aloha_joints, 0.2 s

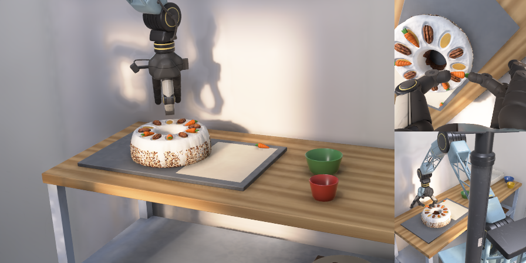R joints -3 48 2 89 -2 43 -48, 804 58 120, 0 0 -100, 58 81 0, 35, tips 0 -32 158, 30 110 168, 0 27 160, -30 111 167. Torso joints 606. Base. Camera -303 -1434 669, 60 74 -32, 76 -64 -6
[-0.050, 0.843, 0.039, 1.552, -0.039, 0.746, -0.845, 0.23, 0.000, -0.032, 0.158, 0.030, 0.110, 0.168, 0.000, 0.027, 0.160, -0.030, 0.111, 0.167, 0.606, 0.000, 0.000, 0.000]

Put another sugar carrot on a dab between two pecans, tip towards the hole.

[-0.040, 0.865, 0.054, 1.555, -0.059, 0.722, -0.893, 0.13, 0.000, -0.029, 0.157, 0.030, 0.110, 0.167, 0.000, 0.025, 0.159, -0.030, 0.111, 0.167, 0.606, 0.000, 0.000, 0.000]
